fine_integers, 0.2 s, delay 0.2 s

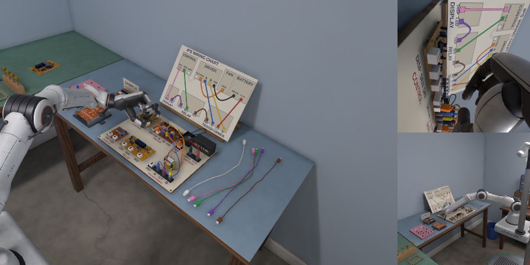R 814 181 896, 13 -89 -44, 97 2 23, 6, tips 22 48 153, 26 87 156, 10 63 94, -14 58 83, -31 57 75. Base. Camera 133 -521 1719, 62 42 -66, 63 -77 11
81358,18063,89574,15745,13940,-7259,574,2164,4774,15324,2559,8681,15608,952,6275,9430,-1390,5762,8275,-3070,5668,7547,0,0,0

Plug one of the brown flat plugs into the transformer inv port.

81253,18656,90713,15758,13942,-7291,709,2427,4634,15464,2459,8696,15610,889,6215,10434,-1386,5761,9019,-3058,5601,8123,-13,1,1
